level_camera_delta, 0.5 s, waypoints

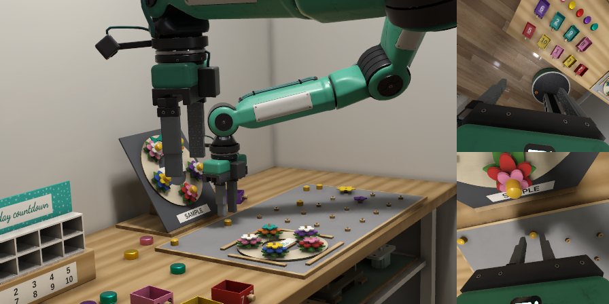R -20 435 1630, 0 100 0, 58 -1 81, 29. L -60 173 912, 0 100 0, 19 0 98, 110. Base. Camera 483, -1 18 98, 100 4 0

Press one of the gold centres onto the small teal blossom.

R501516502500500500500 L500500500500500500500 B500500500
